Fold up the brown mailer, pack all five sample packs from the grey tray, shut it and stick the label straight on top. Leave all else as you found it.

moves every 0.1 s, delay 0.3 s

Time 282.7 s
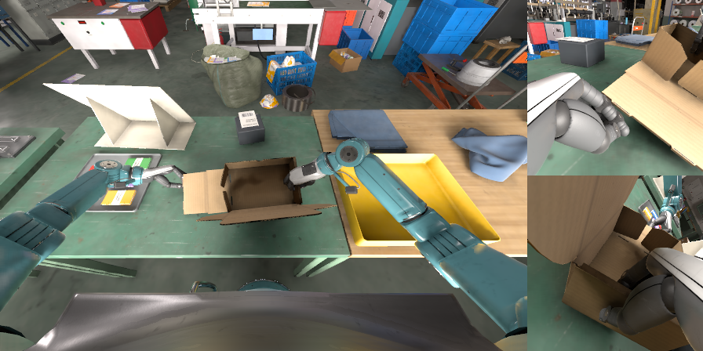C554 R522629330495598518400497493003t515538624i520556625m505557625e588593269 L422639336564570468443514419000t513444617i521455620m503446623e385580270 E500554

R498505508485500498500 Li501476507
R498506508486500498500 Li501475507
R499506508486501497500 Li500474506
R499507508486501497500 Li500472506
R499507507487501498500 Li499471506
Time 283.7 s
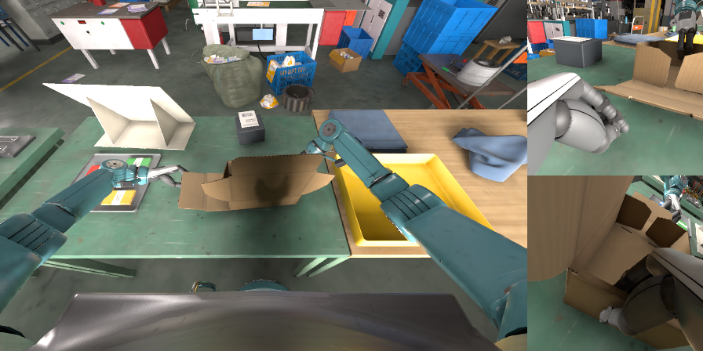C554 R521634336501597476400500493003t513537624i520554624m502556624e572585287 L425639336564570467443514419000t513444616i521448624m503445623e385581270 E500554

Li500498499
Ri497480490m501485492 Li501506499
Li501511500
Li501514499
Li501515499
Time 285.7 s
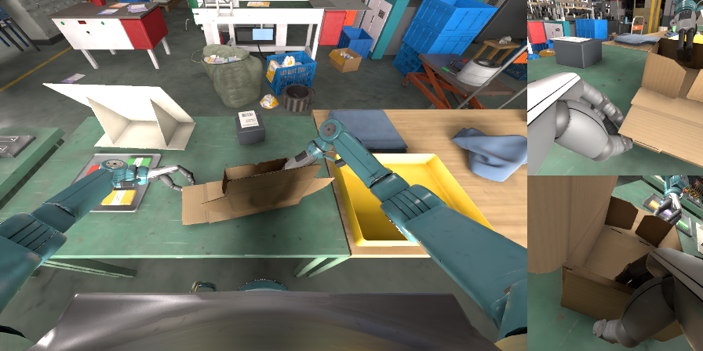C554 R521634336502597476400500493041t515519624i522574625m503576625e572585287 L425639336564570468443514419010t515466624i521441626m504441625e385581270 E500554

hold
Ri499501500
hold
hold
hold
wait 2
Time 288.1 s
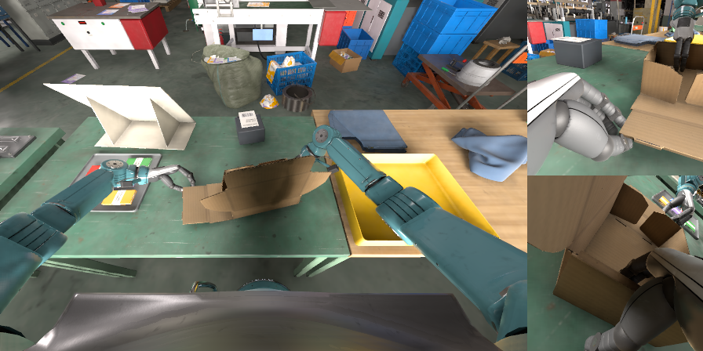C554 R519640338505599488401503488071t515503624i521590625m505588624e570586287 L425639337564570468444514418010t515466624i521440626m504441625e385581270 E500554

L501499497499483503500i501501500
Rm498507503 L502499498500483503500t501500500
L502500498500483504500
L502501497499483504500i499500500
Rm498508502 L502500496499484504500
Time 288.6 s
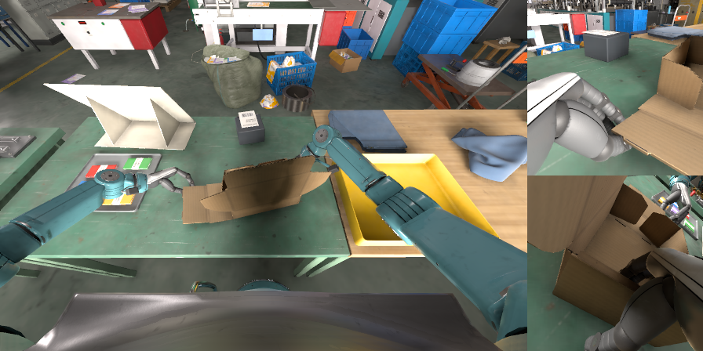C554 R519640338504599488401503488071t515503624i521590625m505588625e570586287 L426639336566574486469509405010t514466624i521441626m504441625e375578258 E500554

L503500495499486503500
Rm498509502 L504498490500492502500
L506496483502499501500
Rm497509502 L508494480503505501500t501500500
Rm497509502 L512490481504510503500
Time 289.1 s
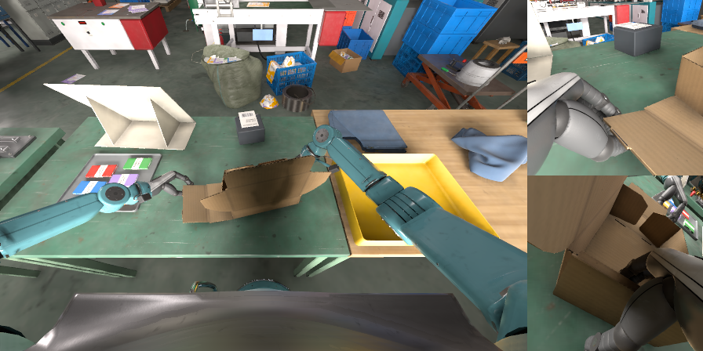C554 R519639338504599488401503488071t515503624i521590625m504589625e570586287 L427639333562579503496507400010t515466624i521441625m504441625e368568253 E500554

L515485486506514505500i501501499
L517482491507515506500e496490501
Rm497509501 L515482494507515506500e497491503
L511482497507515505500
Rm497509501 L508482499508515504500
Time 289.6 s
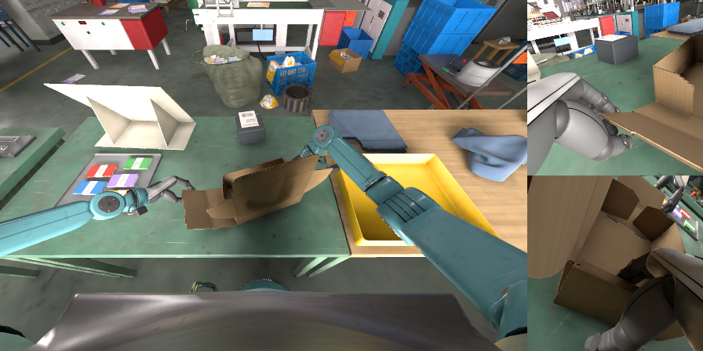C554 R519639338504599488401503487071t515503624i521590625m505590625e570586287 L432633324557582501481515403010t516466624i521441625m504441625e364562250 E500554

L507483499508515505500
Rm496508502 L505487500507511504500i500501501
Rm496507502 L502493501503506502500
Rm496506502
hold
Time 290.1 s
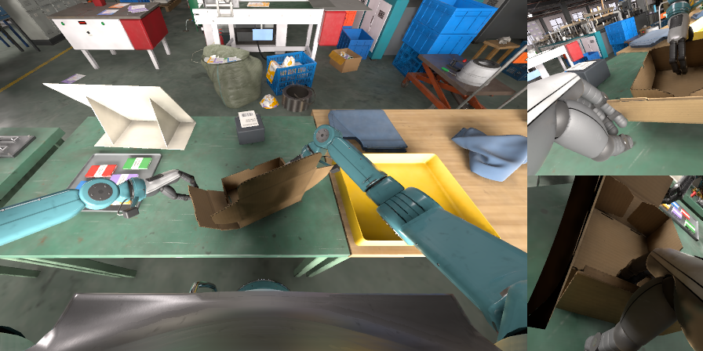C554 R519639338504599488401503487073t515503624i521590625m505592625e570586287 L436623322549587499454525415010t516466624i521440625m504441625e363559250 E500554

hold
R501513501m496505502
R501516501 L502499501500500498500i501501499
R501516501 L510493504498499493500
R502516500m495506503 L519487507496499488500
R500501502500500500500m495505503 L495505500501501504500i500501499
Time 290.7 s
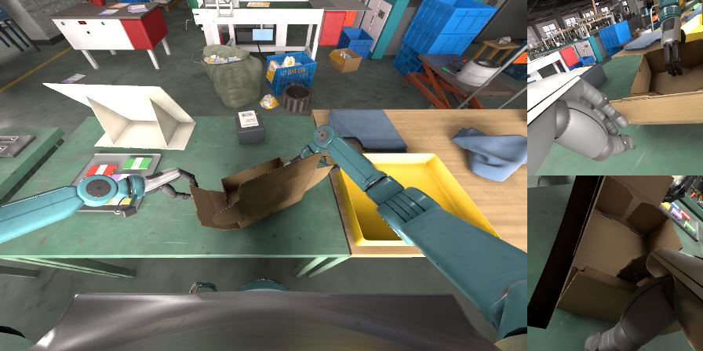C554 R519639338504599487401502487072t515503624i521590625m505592625e570586287 L437622322548588499451526417010t516466624i521441626m504441625e363559250 E500554

hold
hold
Li500499500
R501503500m499501500 Li500498501
R500504501499499497500
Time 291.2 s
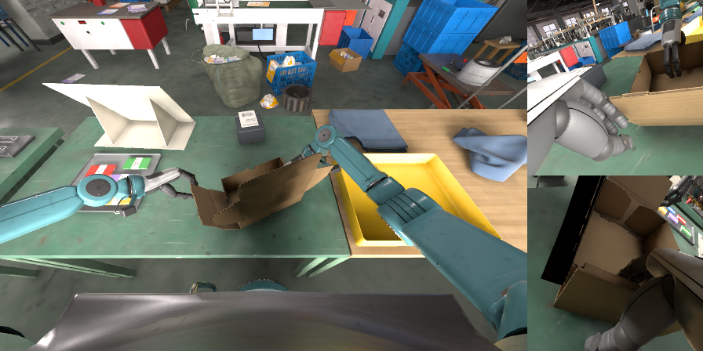C554 R518639338500599488401499486073t515503624i521590625m502593627e570587286 L437622322549587499451526417009t516466624i522442624m504441625e363559249 E500554

R499506502500495495500m500499500
R498507503500492494500
R498509504500491493500m501500500 Li499499500
R499510503500493494500m501500501 L505497502498500496500
L514490503496499488500
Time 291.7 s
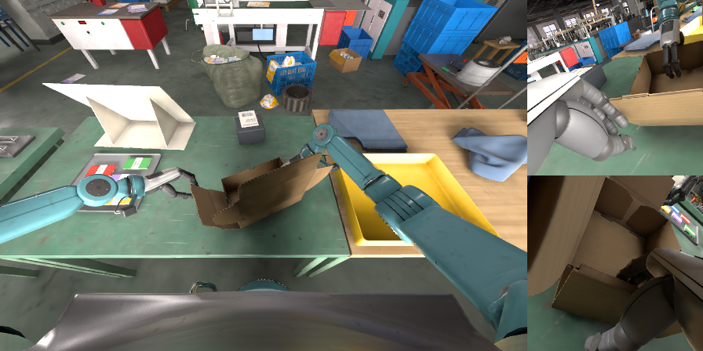C554 R518639339503599488401501483073t515503624i521590625m502592626e568585288 L437622322549587499451526417010t516466624i521441625m504441625e363559249 E500554

Rm500503502 L524485506496499487500i500500501
L531484511498500493500
L535487514i501501500
Rm499504502 L536492515500499501500
L530497511502497502500
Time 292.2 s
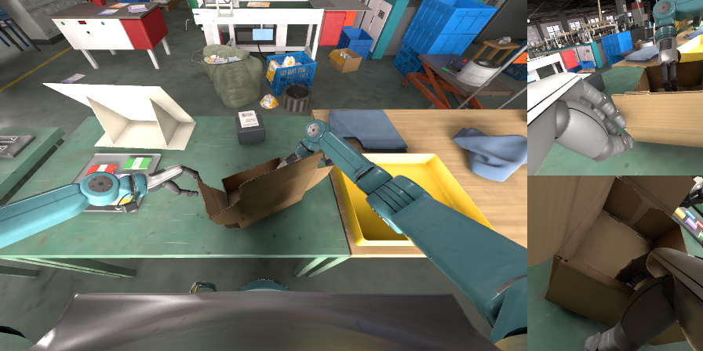C554 R517639340508599490404505473071t515503624i521590625m504588624e564582292 L443618323559580496456528415010t516466624i520440625m504441625e365563251 E500554

Rm499505503 L519499506504495503500
L511500502504494503500
L508501501504494503500i501497501
L508502502504494503500i501495501
Rm498506502 L511503502506491505500i501495502
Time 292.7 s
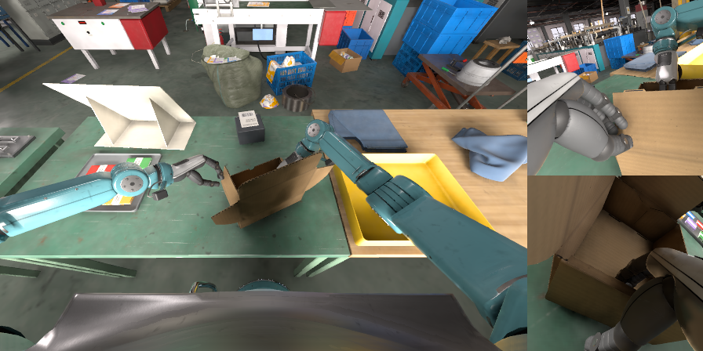C554 R517639340508599490404505473071t515503624i521590625m505589624e564582292 L459614329558581500458530414009t516466624i521443625m504441625e369564262 E500554

L513503502509488508500i500494502
Rm498507502 L504500500510490508500t499500500i500493502
L492497496510495508500
L476497488510502508500
Rm499506503 L461497481509509508500
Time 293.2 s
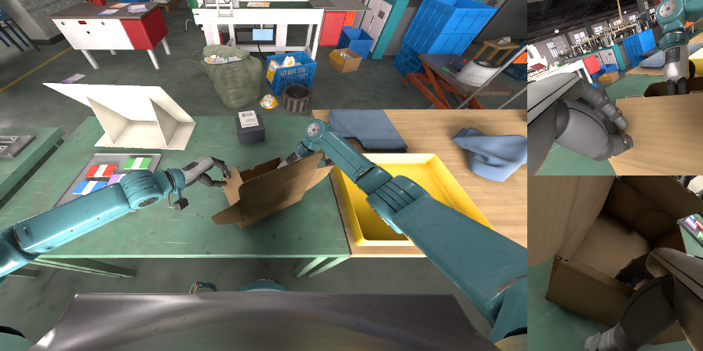C554 R517639340508599490404505473071t515503624i521590625m504589625e564582292 L464615330550585517468537413009t516466624i521442625m504441625e375578256 E500554

L453499477509513507500
L454501475509513505500i500501500
Rm498507502 L472503473509515504500
Rm498508502 L494505471508516504500i500503499
L505505471508516504500
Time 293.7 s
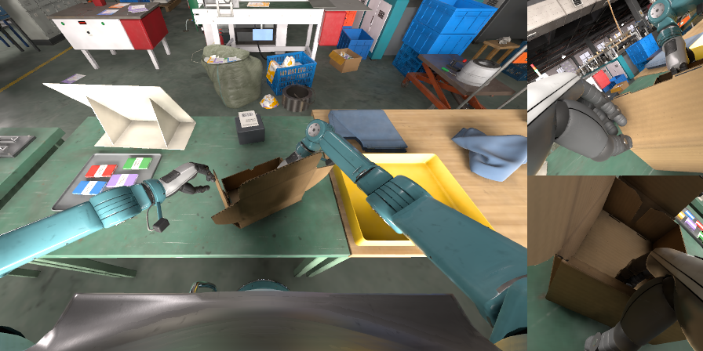C554 R517639340508599490404505473071t515503624i521590625m504589625e564582292 L449612322540586530457547423012t515466624i521437626m504441625e365567244 E500554

L508504472507516503500
L506503483505511502500i500501500
L502502494
hold
Rm499508501
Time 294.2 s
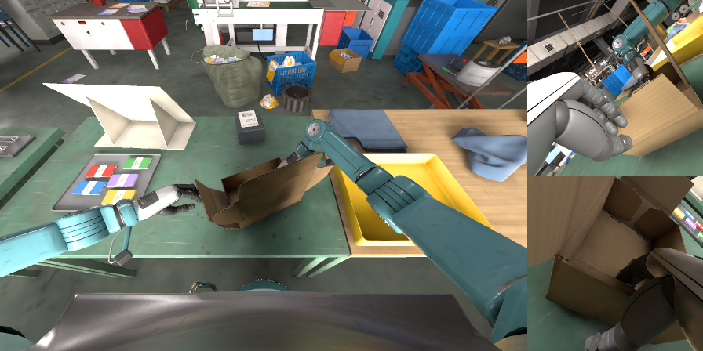C554 R517639340508599490404505473071t515503624i521590625m504589626e564582292 L444614307544584532434554448010t515466624i521440625m504441625e360556236 E500554

hold
hold
Rm498508502 L500501502
L500501503
hold
hold
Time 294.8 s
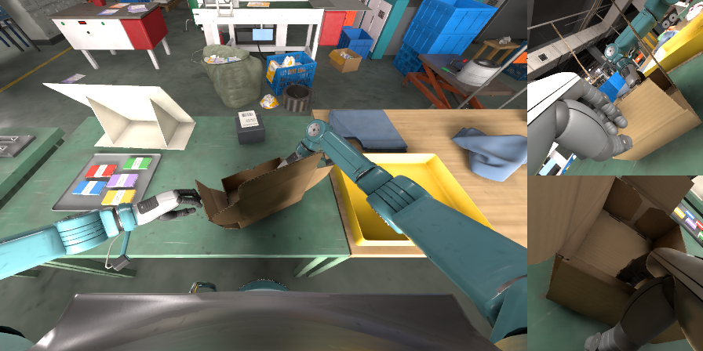C554 R517639340508599490404505473071t515503624i521590625m504590625e564582292 L445614305544584532432555451010t515466624i521441625m504441625e360555235 E500554

hold
Lt500505500i500495500m501494500
Lt500511500i500489500m500488500
Lt500515500i500485500m500484500
Rm499509502 Lt500514500i500486500m500485500
Lm500488500
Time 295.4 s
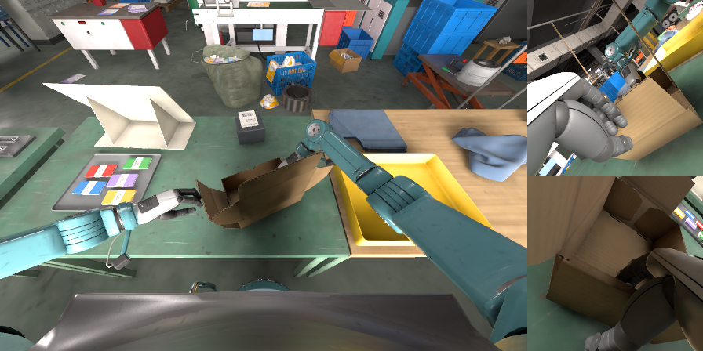C554 R517639340508599490404505473071t515503624i521590625m504590625e564582292 L445614305544584532432555451015t515468624i521438625m504438625e360556236 E500554

Lm500491500
hold
hold
L503501501499501501500m500499500
L507502501498503502500m500501500
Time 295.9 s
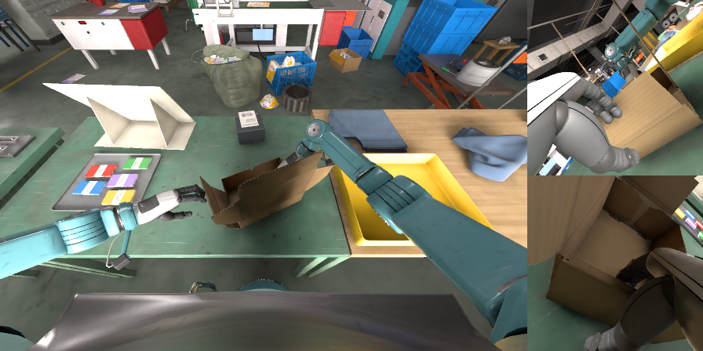C554 R517639340508599490404505473071t515503624i521590625m504590625e564582292 L445614305544584532432555451048t515484624i521422625m504419625e360556236 E500554

Rm498509503 L511502501498504502500m500502500
L512502501498504503500m500503500
L512503501498504503500m500503500
L512502502498504503500m500503500
L514501505498504502500
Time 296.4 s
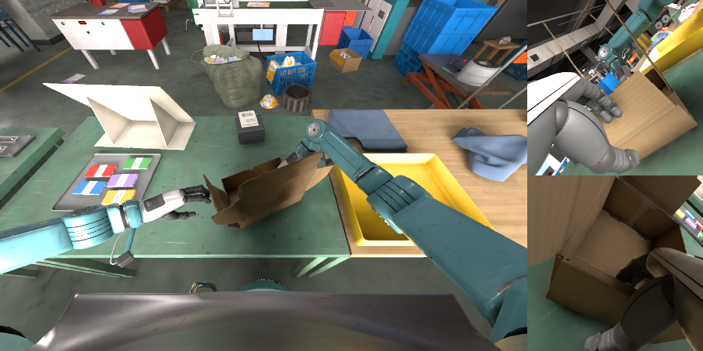C554 R517639340508599490404505473071t515503624i521590625m504590625e564582292 L449615305543586529429552453049t515484624i521422625m504419625e360555240 E500554

L515499509498503502500
Rm498509501 L515498510498503503500
L516498510499503503500
L521501513498503503500
L529506517497503504500
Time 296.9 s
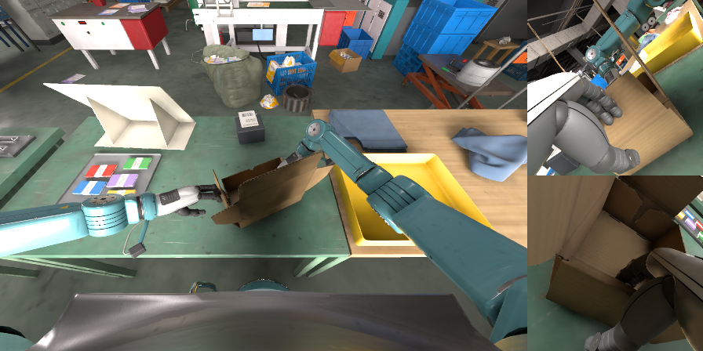C554 R517639340508599490404505473071t515503624i521590625m504590626e564582292 L456615307541588523423547456047t515484624i521422625m504423625e362552252 E500554

L531515518497503506500
L526525515497502507500
L517528509495500510500i500497500
L507524504493500513500i500497500
L501514502494500512500m500499501
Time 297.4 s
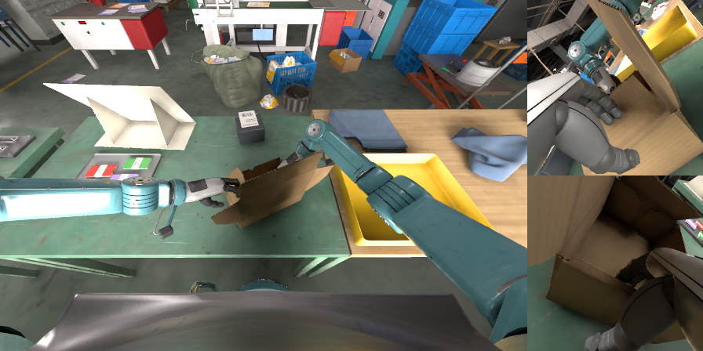C554 R517639340508599490404505473071t515503624i521590625m504590625e564582292 L469619314534592517417538459045t515484624i521425625m504423625e371550273 E500554

L499507501m500499501
L499503501m500499501
L499502501499500501500
Rm499509502
hold
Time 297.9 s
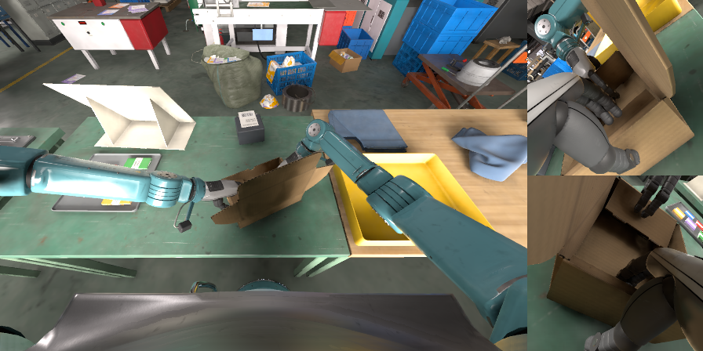C554 R517639340508599490404505473072t515503624i521590625m504590625e564582292 L471627316519598510413522457048t515484624i521422625m504422625e382546287 E500554

Lm500501500
L502503501498500503500t501494500i500505500
L504507501495500509500t501489500i500511500
L504509501494500511500t500488500i500505500
L501508501495500509500t500496500i500499500
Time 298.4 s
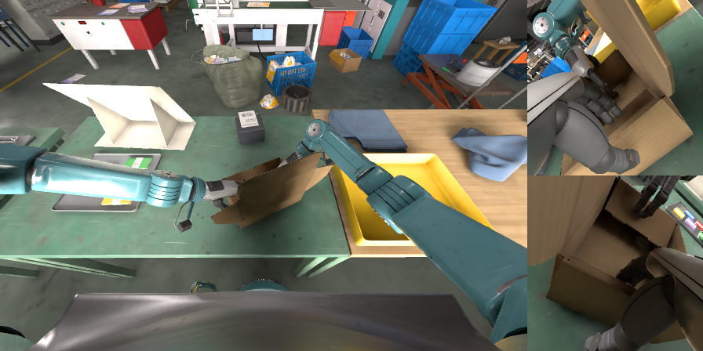C554 R517639340508599490404505473071t515503624i521590625m504590625e564582292 L471628316518598509412520456048t515484624i521422625m504421625e382545288 E500554

L499507501496500507500t501494498i500501499m500503499
L499508501497500505500t501493498i500506499m500505499
L499507500498500504500
L498507500t500494499
L498507500t500494499i500504500m500502500
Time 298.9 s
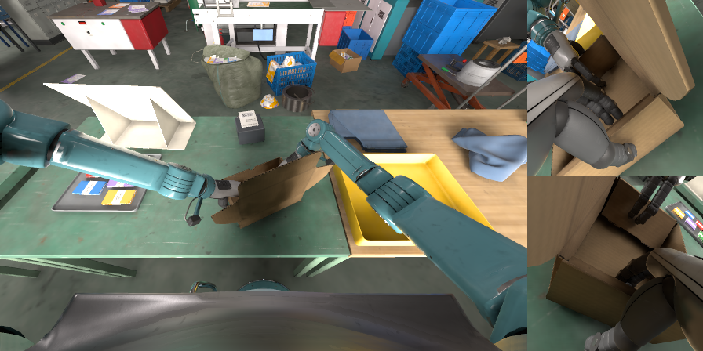C554 R517639340508599490404505474071t515503624i521590625m504590625e564582292 L471631315502600501411502455036t515476624i521427625m504423625e393537297 E500554

L498506499t500493499i500504500m500502500
L498505499t501493499i500505500m500503500
L497506499t501492499i500506499m500503500
L497506500t501491498i500507498m500504499
L498506500t501491498i499507498m500504499
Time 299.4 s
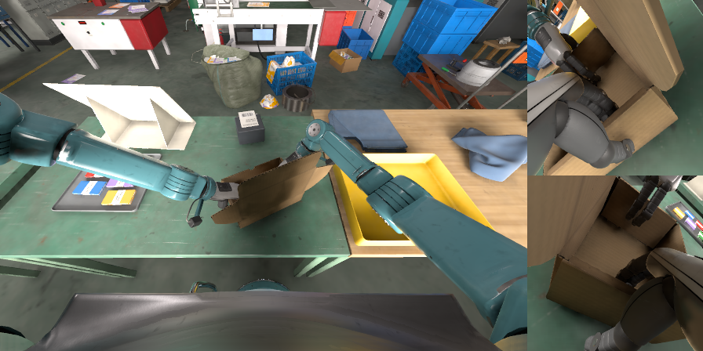C554 R517639340508599490404505474071t515503624i521590625m504590625e564582292 L470633315499600500411499455025t515471623i521433625m504428624e395537298 E500554

L498506499t500491497i499508498m500504499
L497506499t500490497i499509498
L497507499t501489497i500510498m500503500
Lt501489497i500512497
Lt501488497m500504499
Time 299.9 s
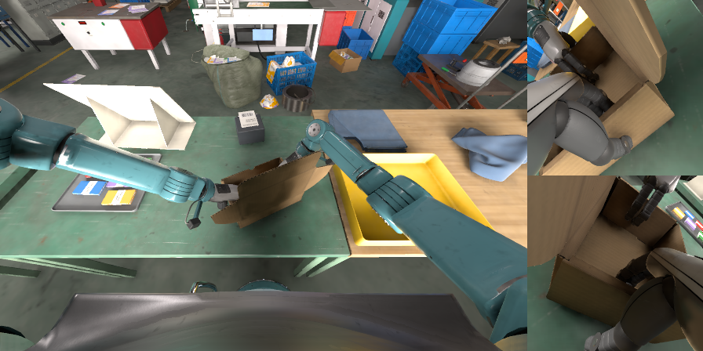C554 R517639340508599490404505474072t515503624i521590625m504590625e564582292 L469635314500600500410500455018t515466623i521434624m504433624e394538297 E500554

hold
Rm498508501 Lt501486495i499514496
hold
Lt502483494i499515495m500506498
Rm498508502
Lt502482493i500517495
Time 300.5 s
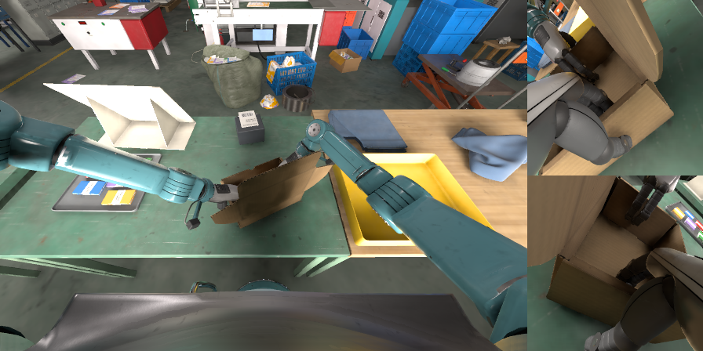C554 R517639340508599490404505474072t515503624i521590625m504590625e564582292 L469635314500600501410500455016t515466623i521435624m504434624e393539297 E500554

hold
Rm499508502 Lt502480493i499517495m501506498
Lt502479492i499518494m501507498
L498505500
L498504500t502477491i499519494
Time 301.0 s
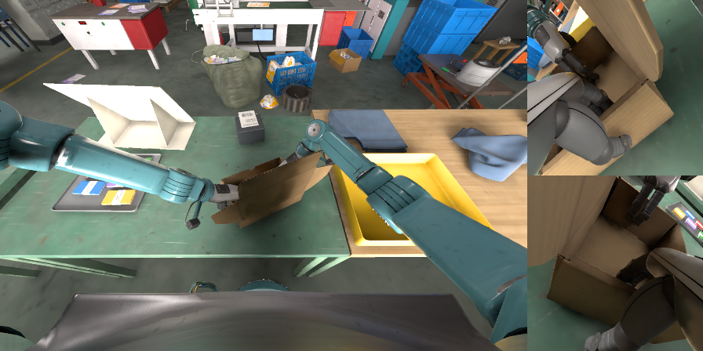C554 R517639340508599490404505473072t515503624i521590625m504590625e564582292 L469635314500600501410500455015t515465623i522436624m504435624e393539297 E500554

L499502500
Rm499508503 L499501500t502476490i499518493m500506497
L499500501t503474489i500520493m500508497
Lt504474488i500519492m500507497
hold
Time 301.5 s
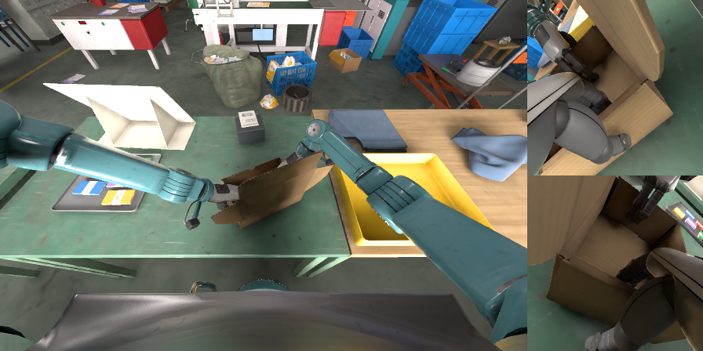C554 R517639340508599490404505473071t515503624i521590625m504590625e564582292 L469634314500600500411500455010t515463622i520439624m505438623e393538297 E500554

Lt503473487i498519492m500506499
hold
Lt503471485i499521491m500507498
Lt504469484i500522490m500508497
Rm498509501 L501500502t505468483i501523489m500509496
hold
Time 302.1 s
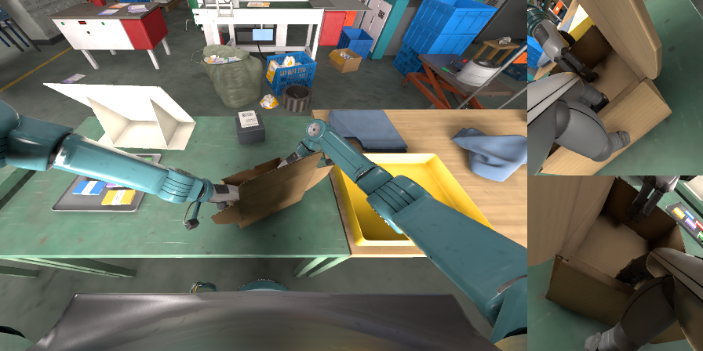C554 R517639340508599490404505474071t515503624i521590625m504590626e564582292 L468634314499600500411499455004t515461622i519443624m505442623e393538297 E500554

R502506498t500506500i500493500m500497500
R501498498t500511500i500488500m500489500
R501486499t500512500i500487500m500488500
R501471500t500511500i500488500m500488500
R500462500t500510500i500495500m500489500
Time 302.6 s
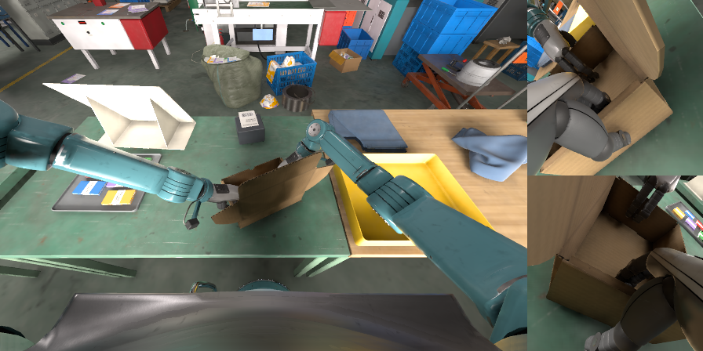C554 R517639340508599490404505474070t515504624i521588625m504590625e564583291 L469634314499600500411500455003t516461623i522444624m504443623e393538297 E500554

R500459500t500508500i500495500m500495500
R500458500t500502500m500495500
R500457500499500500500i501500500m500499500
R500467500t501506499i500496499m500496499 Le496505497
R500484500t500502500i500499500m500499500 Le492511494
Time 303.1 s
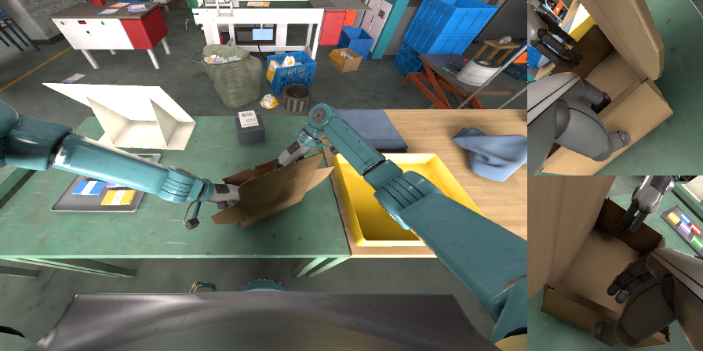C554 R517624339511599490404508474037t515521624i521573625m504572626e568580293 L469634314500600500411500455003t516461623i522444624m504442623e393538296 E500554

Rt501506499i500496500m500497499 Le488516491
Rt500499500i500501500m500501500 Le488518490
Ri500501500 Le489519489
Lt503468483i497521489m500510495e489520488
Le490522487
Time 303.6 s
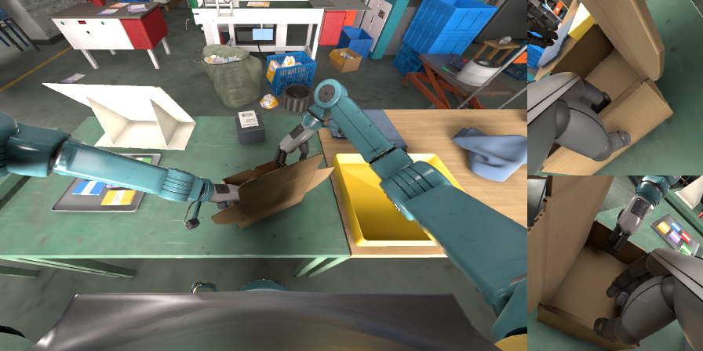C554 R517610339511599489404508474030t515525624i521570625m504569625e569575295 L469634314500600500411500455003t516461623i522444624m504442623e390542294 E500554

Le491523486
Le491523485
Le493524485
Le495524485
Le496524484
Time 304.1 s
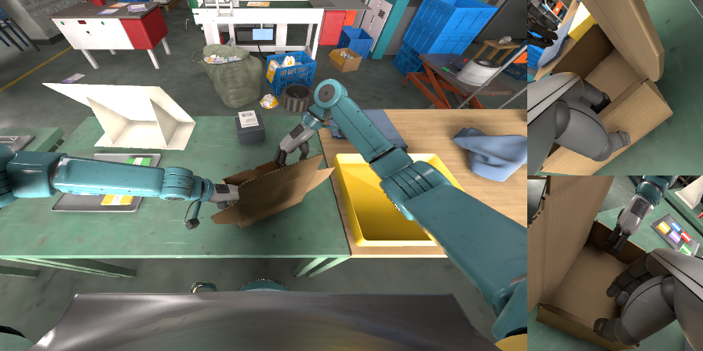C554 R517610339511599489404508474031t515524624i521570625m504570625e569575295 L469634314500600500411500455003t515461623i522444624m504443623e385553287 E500554

Le498524484
Le499524484
Le501523484
R502500501502505504500 L499501503500504500500
R504499501504510508500 L497500507500508500500t504468484m501511494
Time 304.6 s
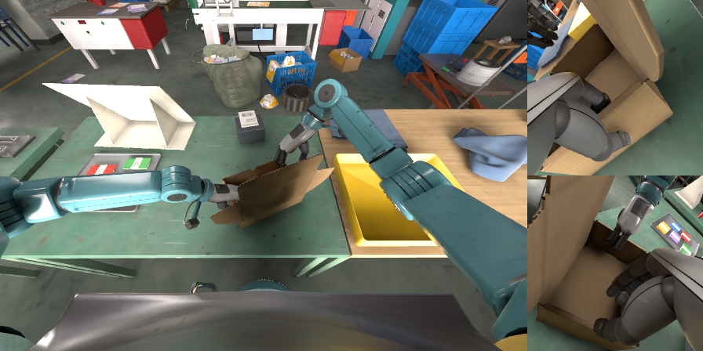C554 R517610339511599489404508474031t515524624i521570625m504570625e569575295 L469634314500600500410500455003t515461623i522444624m504443623e382566279 E500554

R506500501505512510500 L496500512500510500500
R505500501505512511500 L495500514500512500500
R505499500504512511500 L495500515500514500500
R505499500504511510500 L495500516500515500500
R503500501503507506500 L497500517500515500500
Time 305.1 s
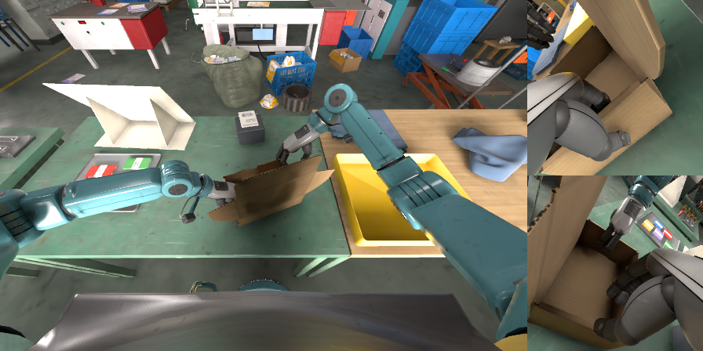C554 R518610340501600493401499485031t515524624i521570625m504570625e574580291 L468634317500600500407500464003t515461623i522443624m504443623e383570277 E500554

L497500516501514500500
L498501514500512500500
L498500512500510500500
L500500507500506500500
hold
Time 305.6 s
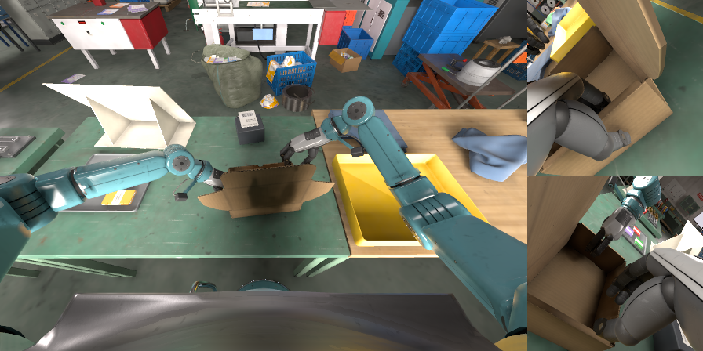C554 R520610340486599500401486500031t515524624i521570625m504570625e580586283 L466634325500600500401500490003t516461623i522443624m504443622e387567283 E500554

L500500500
hold
hold
hold
L500500499
hold
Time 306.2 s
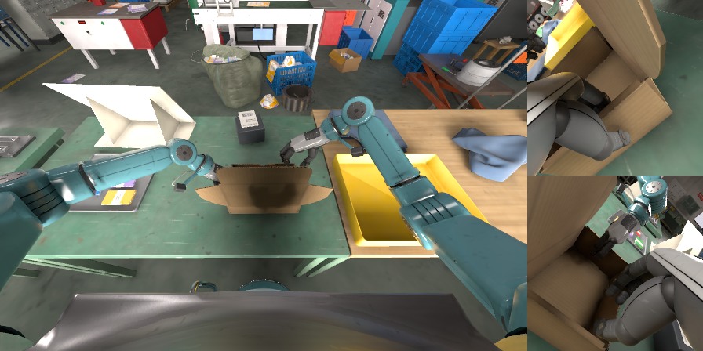C554 R520610340486599500401486500031t515524624i521570625m504570625e580585283 L465634328500600500400500499003t516461623i522443624m504443622e390568285 E500554

L500500499i498521490m500511493
L500500499500501500500
hold
hold
Re507496501
Re516488503
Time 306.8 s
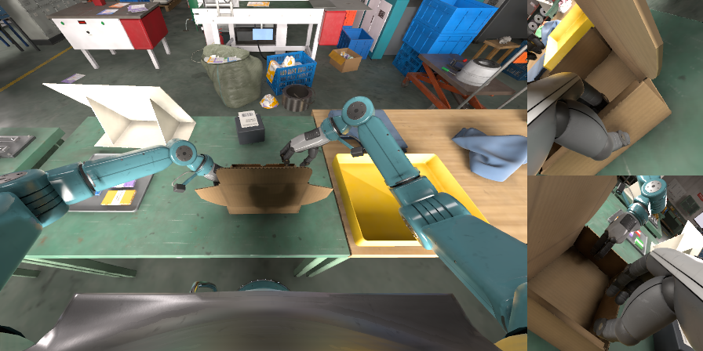C554 R520610340486599500401486500031t515524624i521570625m504570625e580586283 L465634328500600500400500500003t515461623i519443624m503443622e390568285 E500554

Re521482504 Lt504469484m502512493
Re520479505
R500500500500500501500e518478505
Re516477505
Re514477505 L500500500
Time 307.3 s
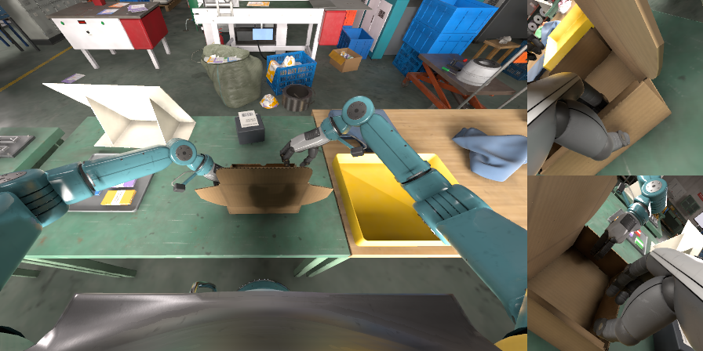C554 R520610340487599500401487500032t515524624i521570625m504570625e586581285 L465634328500600500400500500003t514461623i519443624m504443622e390568285 E500554

Re512477506
Re511477506
Re508478506
hold
hold
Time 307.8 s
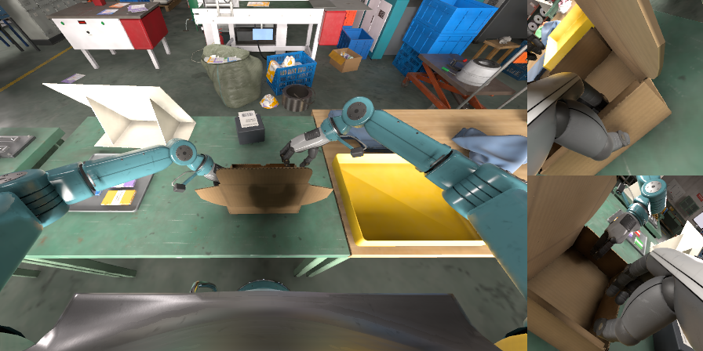C554 R520610340486599500401486500032t515524624i521571625m504570625e594568288 L465634328500600500400500500003t514461623i519443624m505443622e390568285 E500554

hold
R497500500
R480500502500500502500
R461500504500500504500e477503514
R452500505500499504500
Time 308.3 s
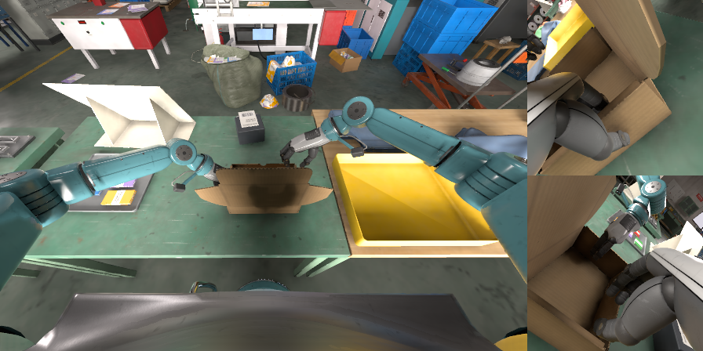C554 R520610340486599500401486500032t515524624i521571625m504570625e596563289 L465634328500600500400500500003t514461623i519443624m505443622e390568285 E500554

R451500505500499504500
R451501505500500505500
R452502504500500504500
R456508503
R460514502501500500500
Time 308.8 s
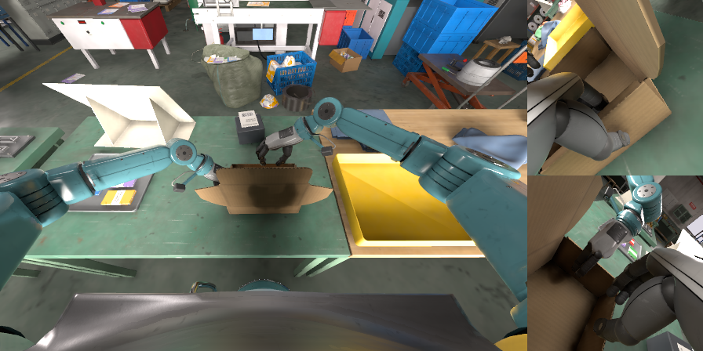C554 R498610343479598499402479499032t515524624i521571625m504570625e583565296 L465634328500600500400500500003t514461623i519443624m505443622e390568285 E500554

R463518502501500499500e465502505
R467518501501500498500
R479511501
hold
hold
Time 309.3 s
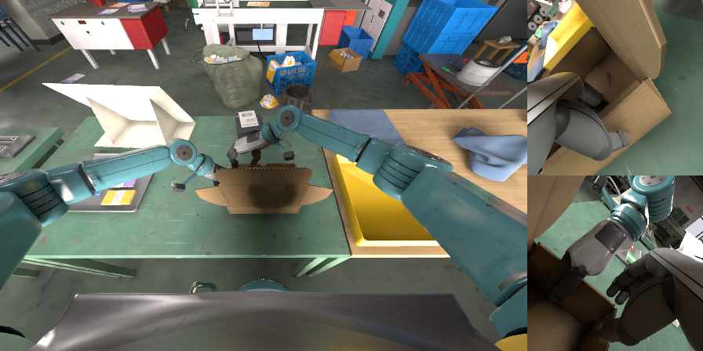C554 R475616344478598499402478499032t515524624i521571625m504570625e563568300 L465634328500600500400500500003t514461623i519443624m505443622e390568285 E500554

R501500500500500500500
hold
Lt504470485m500513492
R500501499 Lt503472487i501519492m500512493
R500504500 Lt502478491i501515494m500510494
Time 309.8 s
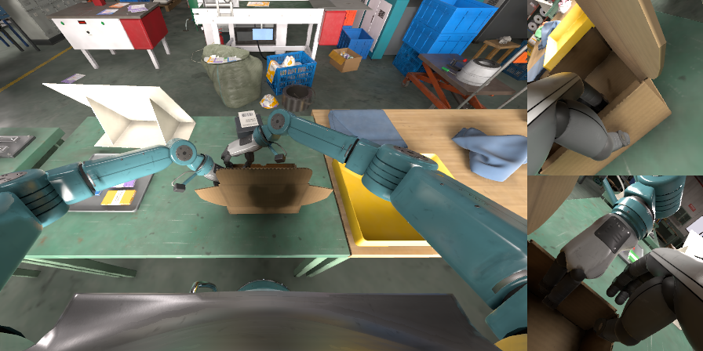C554 R472618344479598500402479499032t515524624i521571625m504570625e558568300 L465634328500600500400500500003t514461623i519443624m505443622e390568285 E500554

R500508500 Lt500482493i498512495m500509495
R500509500 Lt500483494i494507497m499508496
R502510500 L500501500t503484494i497506497m499507496
R503510500 Lt504485495i499505498m500506497
R503510500 Lt504486495
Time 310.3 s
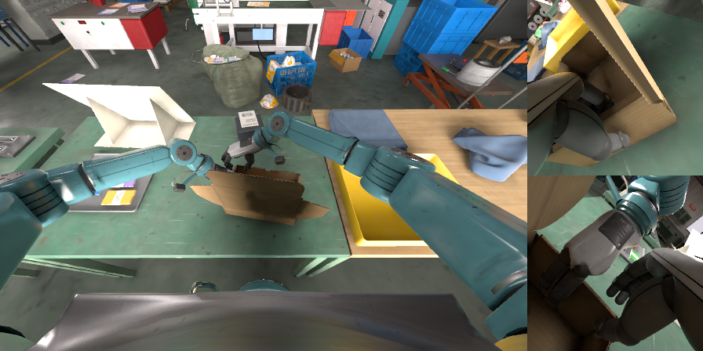C554 R472621344479598500402479499032t515524624i521571625m504570625e557569300 L465634328500600500400500500004t513463624i522445624m505442622e390568285 E500554

R504510500
R505512500i500498500 L500502500t504487496m500506498
Ri500496500 Li500505498
Lt504488496
Ri500494500 Lt505488496
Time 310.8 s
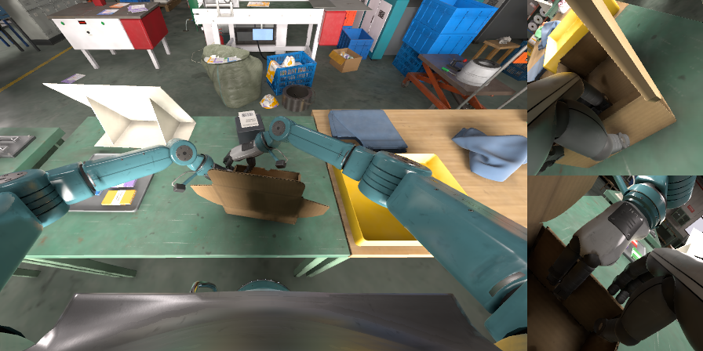C554 R473624345478598500402478499034t515524624i521574625m504572625e557571299 L465634328500600500400500500005t513462623i521444624m505441622e390568286 E500554

hold
R501499500i500493499 Lm500506497
R501490500
R501481500500501499500i500493499
R502481499500505500500
R502489497500510500500i500498499
